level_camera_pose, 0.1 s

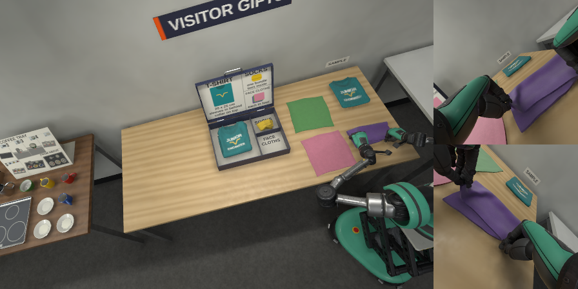R 804 1456 716, 0 100 4, -29 -3 96, 0, tips 13 55 120, 22 48 125, 3 45 125, -13 47 122, -27 49 109. L 626 1422 728, 1 89 46, 0 46 -89, 0, tips 14 -42 124, 21 -49 125, 4 -45 123, -13 -47 122, -27 -49 109. Base. Camera 2270, -14 87 47, 99 16 0
R701864429500600504471497596000t500500500i500500500m500500500r500500500l500500500 L657856432501589546500546411000t500500500i500500500m500500500r500500500l500500500 B500500500

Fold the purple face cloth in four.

Rt506517489i497484492m502493496 L657857431501588547499547412000t505470484i498520491m501505497r500499499l499499500
